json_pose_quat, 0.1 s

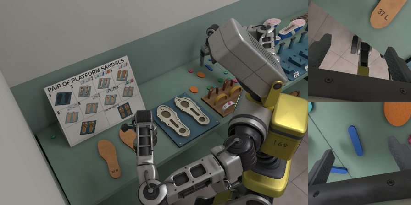R 375 -573 51, 0 0 -100, 64 76 0, 90. L 400 200 100, 0 0 -100, -5 -100 0, 90. Base. Camera 49 794 1060, 33 -64 -70, -90 -44 -3
{"right": {"position": [0.375, -0.573, 0.051], "rotation": [0.003, -0.343, -0.939, -0.001], "gripper": 0.090}, "left": {"position": [0.400, 0.200, 0.100], "rotation": [0.001, 1.000, -0.026, 0.000], "gripper": 0.090}, "base": [0.000, 0.000, 0.000]}

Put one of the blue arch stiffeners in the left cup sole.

{"right": {"position": [0.373, -0.582, 0.051], "rotation": [-0.002, -0.314, -0.949, 0.000]}}
